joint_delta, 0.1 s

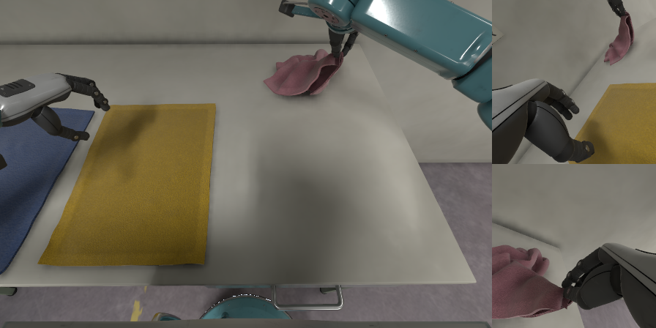R joints 93 26 -74 87 28 -102 85, 671 -208 957, 19 -15 -97, 76 -60 24, 0, tips 15 44 123, 24 54 125, 4 54 125. L joints 68 92 -62 135 57 -33 35, 480 289 938, 31 -14 -94, -85 40 -34, 50, tips 15 -15 124, 21 -79 125, 4 -80 126. Torso joints 212. Base. Head 0 57. Camera 179 0 1252, 54 0 -84, 0 -100 0

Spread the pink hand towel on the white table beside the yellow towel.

R500500500499500500501500t503526487i495481491m501490495 L500500500500500500500501t500500500i500500500m500500500
